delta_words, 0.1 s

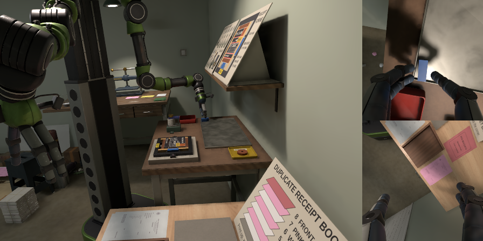R -312 200 425, 0 100 0, 86 0 -50, 126, tips 0 -75 146, 12 74 147, -12 74 147. L 125 421 1504, 14 99 5, 8 4 -100, 31, tips 0 25 145, 12 -24 147, -12 -24 147. Base. Camera 473, -2 29 96, 100 7 0

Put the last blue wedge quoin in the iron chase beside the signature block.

R right 0 L down 2 away 2 tipaway 0 close 1t500500500i500500500m500500500 B500500500
